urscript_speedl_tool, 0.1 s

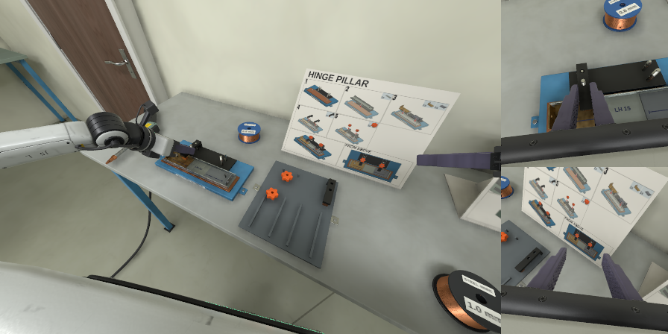R 422 263 259, -3 71 71, 100 -1 5, 68. L -228 409 454, 31 75 59, 89 0 -46, 21. Base. Head 12 48. Camera 1327, 0 74 67, 100 0 0

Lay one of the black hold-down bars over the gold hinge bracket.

speedl(in_tool([0.000, 0.000, 0.000, 0.00, 0.00, 0.00]), a=5) # right
rq_move(120) # right
speedl(in_tool([-0.006, -0.001, 0.008, 0.00, 0.00, 0.00]), a=5) # left
rq_move(255) # left
set_base([0.000, 0.000, 0.00])
set_head([0.00, 0.00])
